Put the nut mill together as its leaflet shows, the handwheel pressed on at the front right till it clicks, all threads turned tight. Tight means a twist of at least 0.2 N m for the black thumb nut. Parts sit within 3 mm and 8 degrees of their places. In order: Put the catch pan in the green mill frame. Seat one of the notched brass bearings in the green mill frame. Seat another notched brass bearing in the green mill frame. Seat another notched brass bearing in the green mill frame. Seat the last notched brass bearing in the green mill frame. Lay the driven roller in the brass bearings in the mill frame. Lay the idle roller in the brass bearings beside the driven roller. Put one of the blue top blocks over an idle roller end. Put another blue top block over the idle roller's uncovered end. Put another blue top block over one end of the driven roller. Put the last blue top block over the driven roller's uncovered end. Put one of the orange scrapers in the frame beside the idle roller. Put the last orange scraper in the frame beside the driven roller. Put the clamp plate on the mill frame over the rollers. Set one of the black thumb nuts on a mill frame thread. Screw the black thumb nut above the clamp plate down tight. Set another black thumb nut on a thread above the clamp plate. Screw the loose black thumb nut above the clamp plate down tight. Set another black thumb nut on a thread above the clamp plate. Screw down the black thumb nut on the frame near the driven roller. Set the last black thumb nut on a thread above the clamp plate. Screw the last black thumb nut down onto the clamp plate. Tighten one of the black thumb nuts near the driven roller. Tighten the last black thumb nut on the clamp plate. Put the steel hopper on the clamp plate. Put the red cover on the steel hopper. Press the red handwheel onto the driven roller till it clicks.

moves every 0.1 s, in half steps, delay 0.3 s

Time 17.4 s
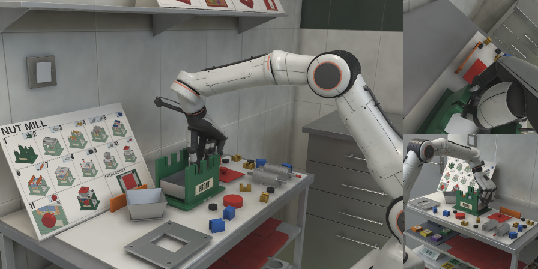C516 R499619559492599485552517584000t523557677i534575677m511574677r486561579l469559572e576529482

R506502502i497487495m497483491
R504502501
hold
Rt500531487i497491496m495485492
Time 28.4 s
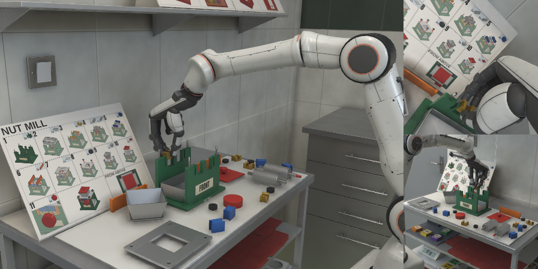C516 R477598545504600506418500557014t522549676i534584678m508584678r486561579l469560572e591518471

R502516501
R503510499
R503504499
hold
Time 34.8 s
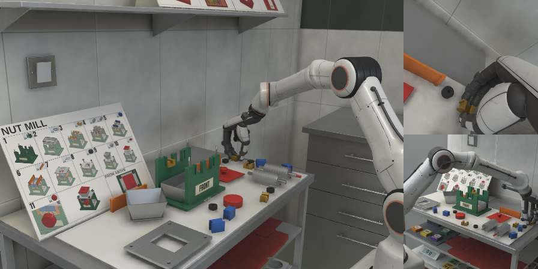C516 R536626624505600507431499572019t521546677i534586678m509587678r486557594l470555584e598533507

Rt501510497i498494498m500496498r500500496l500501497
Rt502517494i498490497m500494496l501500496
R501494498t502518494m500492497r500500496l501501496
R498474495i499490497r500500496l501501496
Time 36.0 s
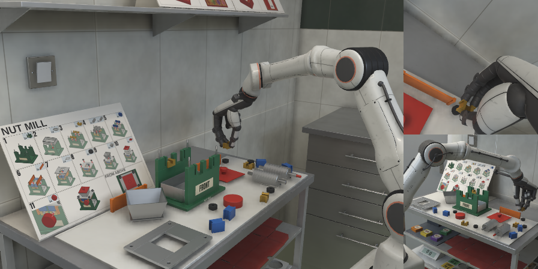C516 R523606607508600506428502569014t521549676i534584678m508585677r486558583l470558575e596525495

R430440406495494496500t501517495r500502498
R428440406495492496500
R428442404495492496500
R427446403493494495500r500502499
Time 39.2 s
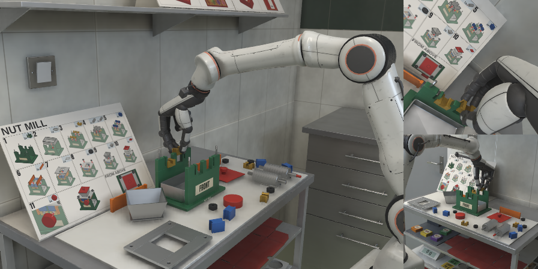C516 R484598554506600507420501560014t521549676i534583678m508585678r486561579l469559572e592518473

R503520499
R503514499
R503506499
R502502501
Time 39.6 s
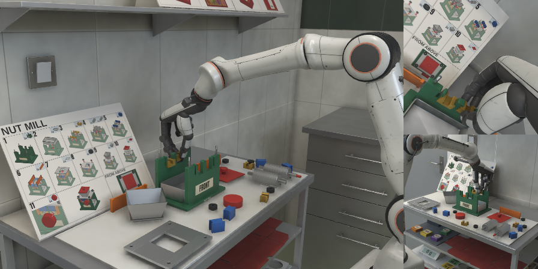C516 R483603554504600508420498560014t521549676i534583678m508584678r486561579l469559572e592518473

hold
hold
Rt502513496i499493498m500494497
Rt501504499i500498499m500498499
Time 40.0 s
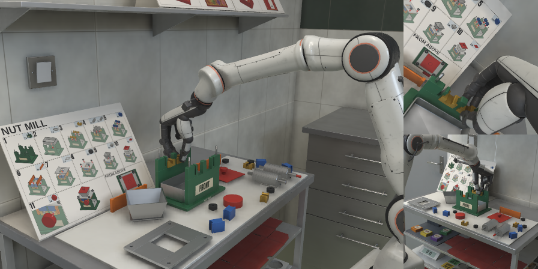C516 R483604554504600508420498560014t521548676i534583678m509584677r486561579l469559572e592518473

Rt500499500i500501500m500501500
Rt500499500i500502500m500502500
Rt500499500i500502500m500502500
Rt500498500i500502500m500503500
R503498499t500495500i500507500m500505500r500499502l500499502
Rt500493500m500505500
Rt500496500r500497508l501497507
Rr500498505l501498505
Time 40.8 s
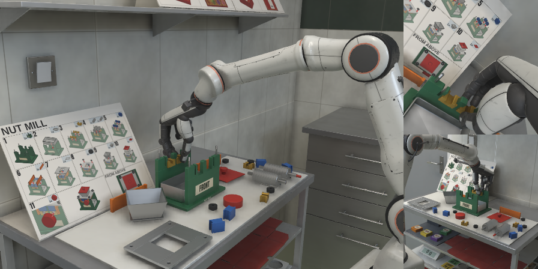C516 R483604554504600508420498561022t521545677i534587678m509588677r486561580l469559572e592518473

R503494499i499500500r500496506l501497505
R503478499r500499507l501498504
R504456499
R512434496500498500500r500501505l501500503
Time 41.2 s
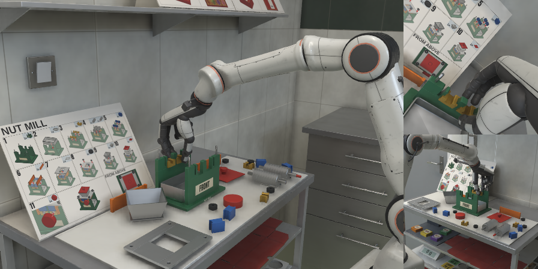C516 R483604554504600508420498561030t521540677i534592678m509592678r486558587l469556579e592518473

R526422492500494500500
R555422484500492500500l500501502
R582436474498490499500
R601458468499488497500
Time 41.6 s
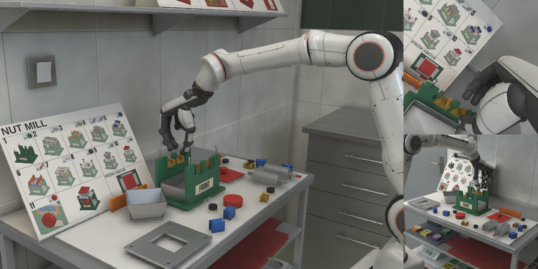C516 R486592553504600508419498559030t521540677i533592678m509592678r486557593l470554583e596516471

R610480467499488497500
R614496467499490497500
R617502466497490497500
R615508463497490497500
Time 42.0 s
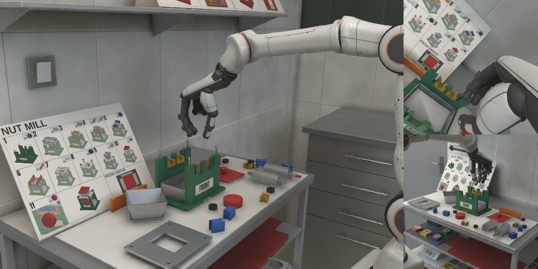C516 R505582547503600509415498552030t521540677i533592678m509592678r486557594l470555584e612511460

R610518466497490497500
R605534468497490497500
R600552470497490497500
R584576475498488495500
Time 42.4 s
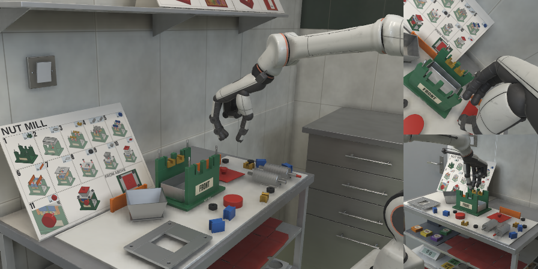C516 R529584540502600509411498546030t521540677i533592678m509592678r486557594l470555584e627511445

R563594480498488495500
R541606487497492497500
R525606494499494497500
R511584498499494497500
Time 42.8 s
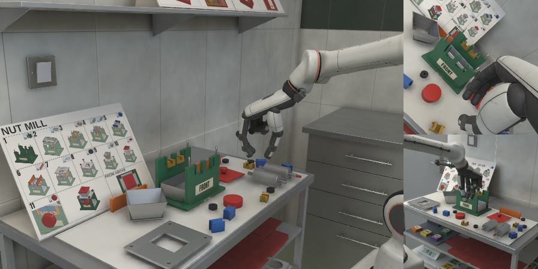C516 R547598534502600509407498538030t521540677i533592678m509592678r486557594l470555584e631513435

R504558499
R502530501
hold
hold
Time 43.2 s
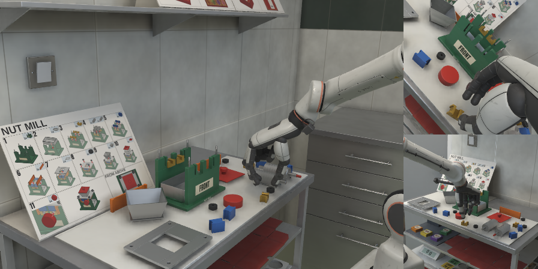C516 R550617533503600508406500534030t521540677i533592678m509592678r486557594l470555584e628511439

hold
hold
hold
hold
R502500501
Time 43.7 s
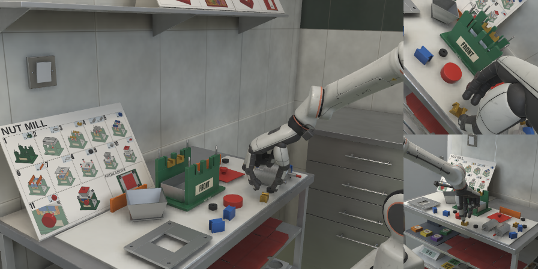C516 R551618533503600508406500534030t521540677i533592678m509592678r486557594l470555584e628511440

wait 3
R498514499
R496528499502498501500
R498538499
R500534500
R500522500
hold
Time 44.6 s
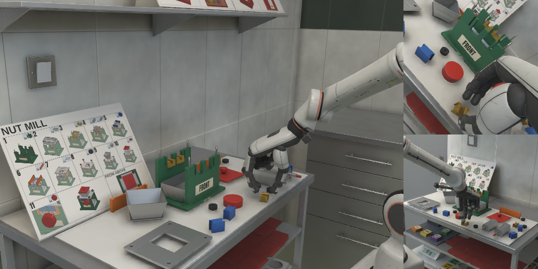C516 R550622533503600509406500533030t521540677i533592678m509592678r486557594l470555584e627511442

hold
Rt500503500i500498500m500498500
Rt500505500i500495500m500496500
hold
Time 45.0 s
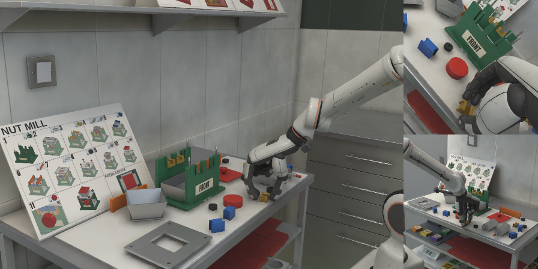C516 R550626533503600509406500533030t521540677i533591678m509592678r486557594l470555584e626511443

Rt500504500i500495500m500496500
Rt500504500i500495500m500496500
Rt500504500i500495500m500496500
Rt500499500i500494500m500496500
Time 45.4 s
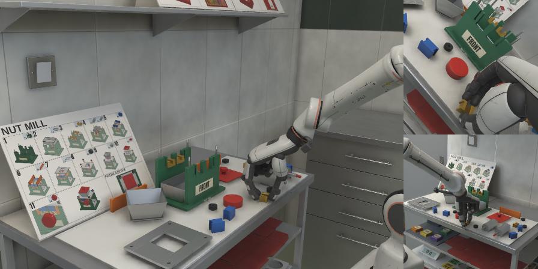C516 R550626533503600509406499533022t521545677i533587678m509588678r486557594l470555584e626511443

Rt500503499i500497499m500499500
Rt501511497i499495498m500497498r500500497l500501498
Rt502519494i499493497m500495497r500500496l501501496
R502496501t502520494i498492497m500493497r500500496
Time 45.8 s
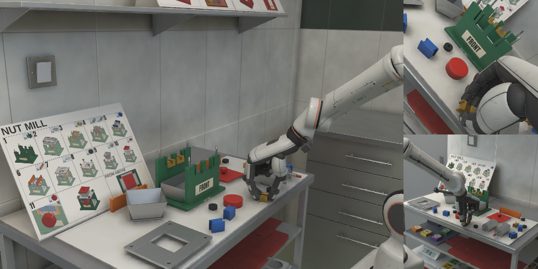C516 R550626533502600509406499534017t521545677i534584679m509585678r486557594l470555584e626511443

R502476501500502500500i498491497m500492497r500500496l501501496
R498450499i498490497r499500496l501501497
R485422499499506497500r499500496l501501497
R469402497498510495500r500501496l500501497
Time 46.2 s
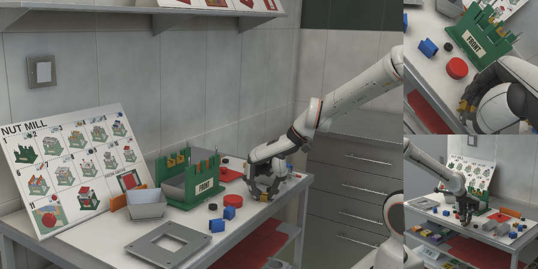C516 R550625533503600509406500534014t521549676i534584678m509585677r486557590l470556580e626511442

R446400497496512494500
R425408494496512494500r500501496l500501497
R407422494496512492500
R396436492496512494500r499501497l500501497
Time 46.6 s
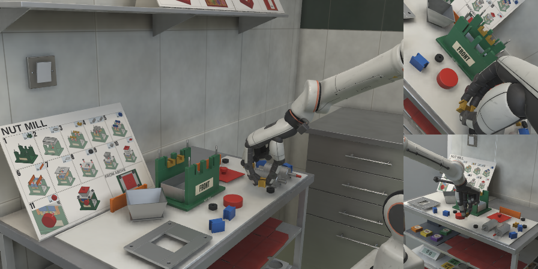C516 R545608533505600508408501539014t521549676i533583678m509584677r486558585l470558576e630512439

R390450492496512494500
R386458493497512497500r500502498
R388474491497514497500
R395488492497514497500
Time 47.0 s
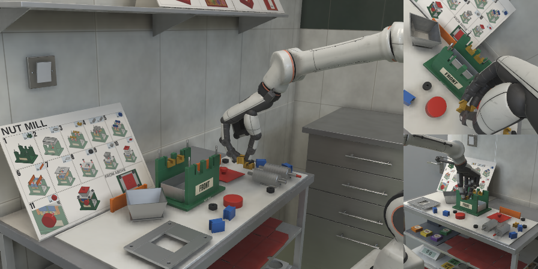C516 R525593531511599504412508547014t521549676i533583678m509584677r486559581l469559573e623510450

R424512494497510497500t503518495r499502499
R459528496498506499500
R487522500499504502500
hold
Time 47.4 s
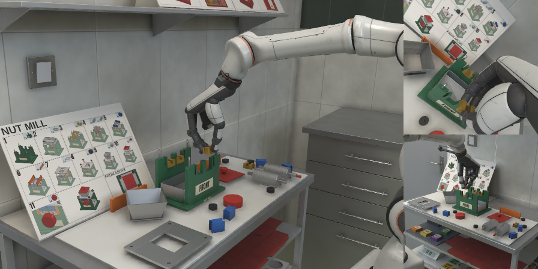C516 R502588530516599500418514555014t521549676i533583678m509584677r486560580l469559572e607512461

R504496499501500503500
hold
R504498499
R504504501501502503500
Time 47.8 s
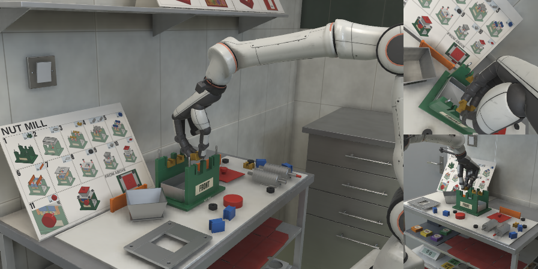C516 R498592529517599499419515557014t521549676i534583678m509584677r485561580l469559572e605512462

R505508504503504503500
R506508502
R504506499
R503504499
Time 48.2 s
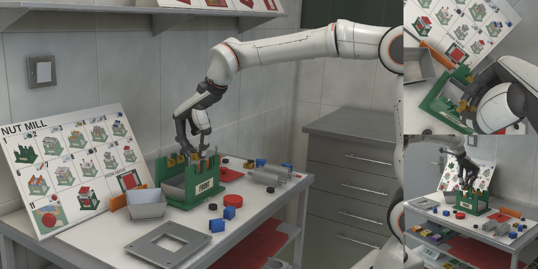C516 R499593529516599499420513558014t521549676i534583678m509584677r485561580l469559572e606512461

R503502499
R504500499
R505500498
R508500496
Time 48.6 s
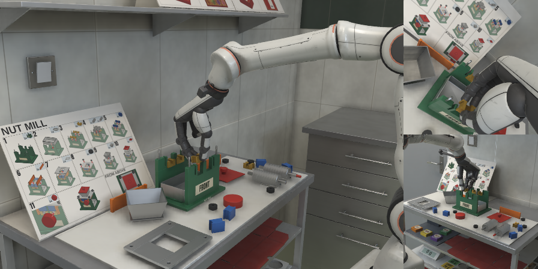C516 R499595530515599500420512559014t521549676i534583678m509584677r485561580l469559572e606512461

R508500496
R508500496502500505500
R508504496505500508500
R508506496509502512500
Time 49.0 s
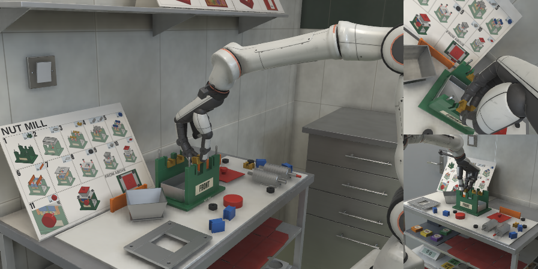C516 R500595529515599500420512559014t522549676i534584679m509585677r485561580l469559572e607512460

R506510496510500514500
R505514498509500512500
R505520498
R503522499501500503500
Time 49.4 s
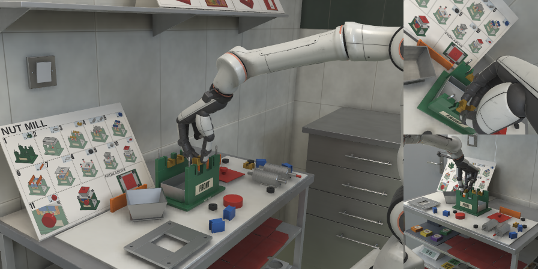C516 R500597529509600505420504560014t522549676i534584679m509585677r485561580l469559572e612511457

R502522501
R502518501
R502510501
R502504501
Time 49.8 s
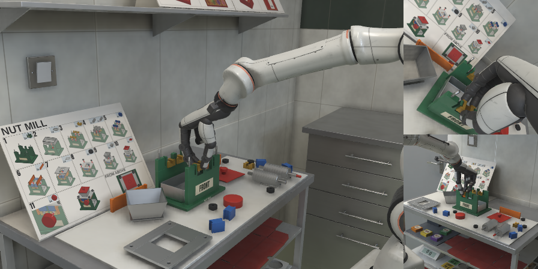C516 R500601529504600508420499560014t522549676i534584679m509585677r485561580l469559572e613511457

hold
hold
hold
hold
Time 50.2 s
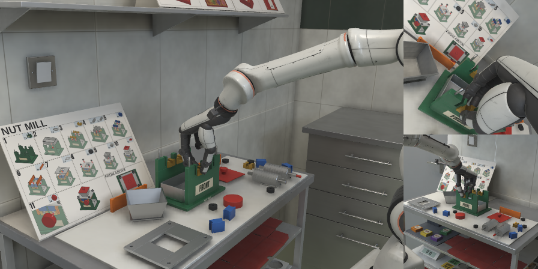C516 R500604529504600508420499560014t522549676i534584679m509585677r485561580l469559572e612511457

hold
hold
R504498499
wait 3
Rt501509497i499495498m499496498
Rt500501500i500499500m500499500
R502496501t500499500i500501500m500501500
Rt500498500i500502500m500502500
Rt500498500i500502500m500502500
R503498499t500498500i500503500m500503500
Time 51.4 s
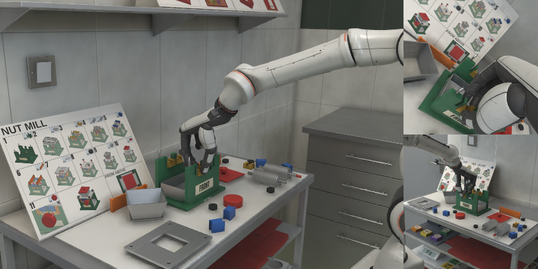C516 R500604529504600508420499560016t522548677i534585679m509585678r485561580l469559572e613511457

Rt500494500i500507500m500506500r500497504l501498504
Rt500495500m500505500r500496505l500498504
Rm500503500r500497510l501498508
Ri500501500l501499506
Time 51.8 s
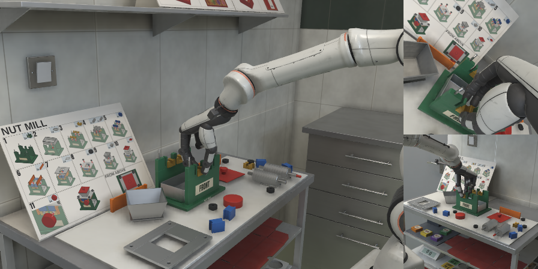C516 R500604529504600508420499560021t522545677i534587679m509588678r485561580l469559572e613511457

R502492501r500499505l501500505
R502480501r500500503l500500502
R503470499r500500503l500500503
R503468499r500500503
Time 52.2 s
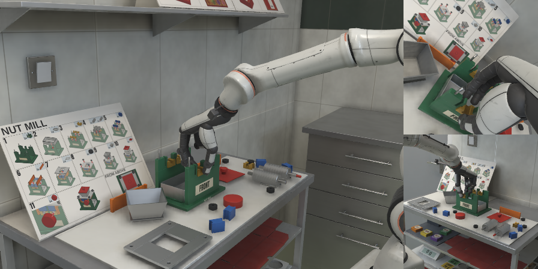C516 R500604529504600508420499560030t521541677i534593679m509592678r486557590l470556581e613511457

R503478499
R502490501l501499501
R502496501
hold
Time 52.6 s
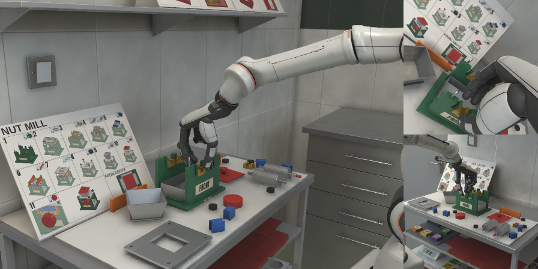C516 R500598529504600508420499560030t521541677i534593679m509592678r486557593l469556584e614511456

hold
Rt500498500i500502500m500499500
Rt499487503i498516503m499488492
Rt499467503i494536503m498471466
Rt500457501i490547499m499470442
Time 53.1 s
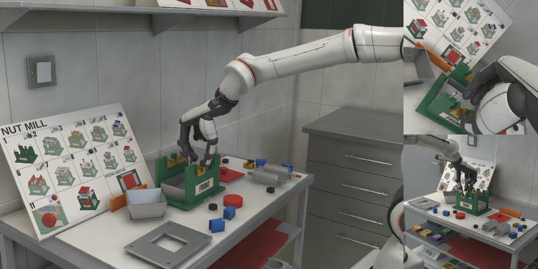C516 R500597529504600508420499560031t521541677i534593679m509592678r486557594l470555585e614511456

Rt501458496i491537495m501484446
Rt501473495i493521494m501499465
Rm501501484
Rm500500493
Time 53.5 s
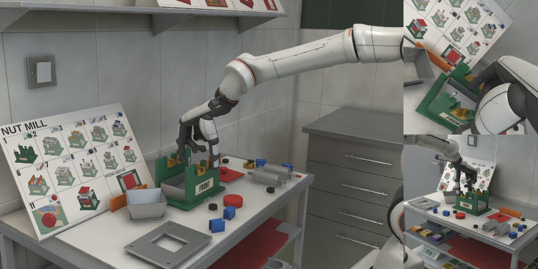C516 R500597529504600508420499560082t521498679i525641679m508560622r486557594l470555585e614511456

Rm500500497
Ri500504499
hold
hold
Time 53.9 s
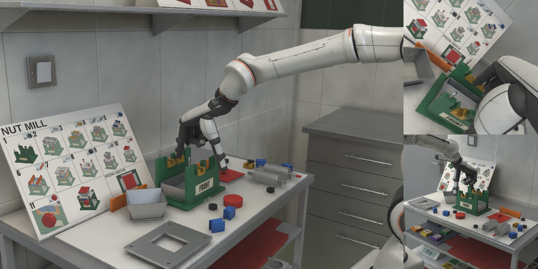C516 R500597529504600508420499560097t521484675i521644677m509561606r486557594l470555585e614511456

hold
R509482512501514503500t500510501i500496501
R520466528501530503500t500515502i500490502
R538474559502546505500t500516501i500486502
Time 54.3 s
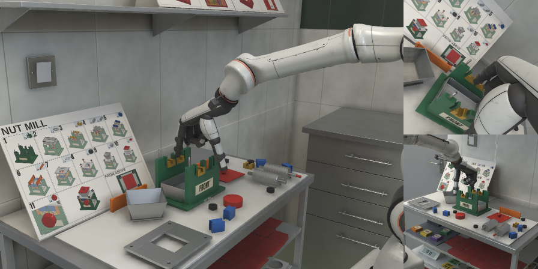C516 R500597529504600508420499560100t521484675i521648676m508562606r486557594l470555585e614511456

R555496588505556504500t500512500i500486500
R566516605505560504500t500511500i500489500
R566526607505558504500t500512500i500490500
R566532607508558503500t500513500i500488500
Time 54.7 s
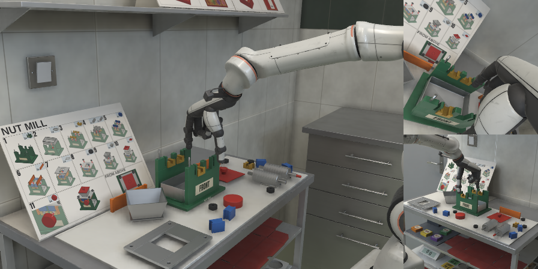C516 R508594541504600508442496581074t522502677i521633678m508562606r486557594l470555585e614511456

R566534607508556501500t500511500i500489500
R567536607508558501500t500509500i500489500
R567536607508558503500t500509500i500488500
R566536605508556503500t500509500i500488500
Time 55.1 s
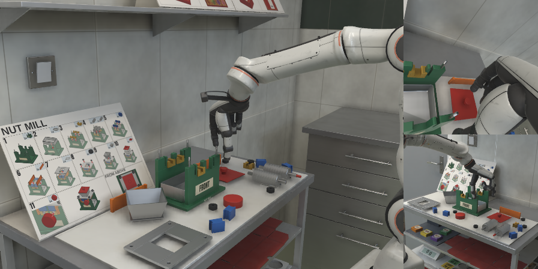C516 R521600563504600508481493598053t522517677i521619678m508562606r486557594l470555585e608512463

R566536605508556501500t500509500i500488500
R564540604508558501500t500509500i500488500
R559542596508554501500t500510500i500487500
R546540572506544500500t500511500i500487500
